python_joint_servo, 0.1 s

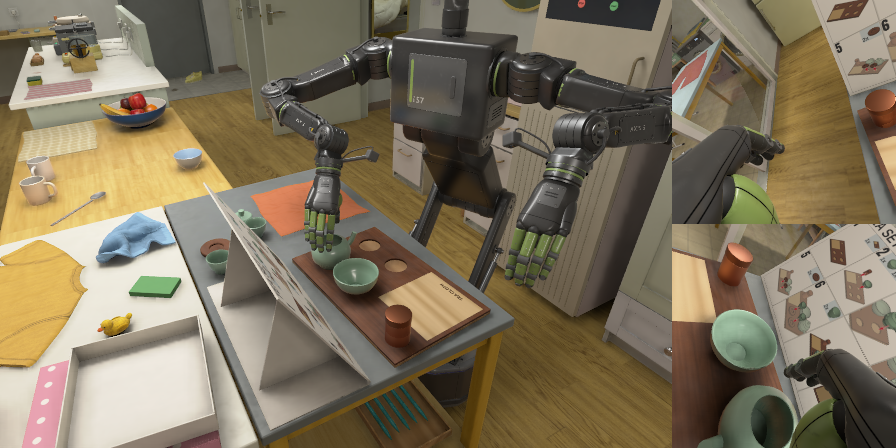R joints 74 33 -90 106 45 -61 55, 493 -39 858, -1 -1 -100, 89 46 -1, 96, tips 15 -15 121, 21 104 125, 4 110 124, -12 110 120, -27 106 101. L joints 73 79 -68 105 71 -63 30, 498 405 978, 0 -1 -100, -100 -1 0, 96, tips 15 12 123, 21 -104 125, 4 -106 126, -12 -107 122, -28 -104 102. Torso joints 405. Base. Camera 1184 562 1444, -65 -55 -52, -63 78 -3
right.servo_j([1.286, 0.575, -1.574, 1.848, 0.781, -1.070, 0.960])
right.gripper.move(0.096)
right.move_thumb(0.015, -0.015, 0.121)
right.move_index(0.021, 0.104, 0.125)
right.move_middle(0.004, 0.110, 0.124)
right.move_ring(-0.012, 0.110, 0.120)
right.move_little(-0.027, 0.106, 0.101)
left.servo_j([1.276, 1.371, -1.195, 1.831, 1.235, -1.092, 0.521])
left.gripper.move(0.096)
left.move_thumb(0.015, 0.012, 0.123)
left.move_index(0.021, -0.104, 0.125)
left.move_middle(0.004, -0.106, 0.126)
left.move_ring(-0.012, -0.107, 0.122)
left.move_little(-0.028, -0.104, 0.102)
torso.move(0.405)
base.move(0.000, 0.000, 0.000)

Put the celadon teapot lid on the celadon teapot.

right.servo_j([1.305, 0.576, -1.566, 1.856, 0.806, -1.085, 0.954])
right.move_thumb(0.015, -0.016, 0.121)
right.move_index(0.021, 0.109, 0.122)
right.move_little(-0.029, 0.108, 0.100)
left.servo_j([1.276, 1.370, -1.195, 1.831, 1.235, -1.093, 0.521])
left.move_index(0.021, -0.106, 0.125)
left.move_ring(-0.012, -0.106, 0.122)
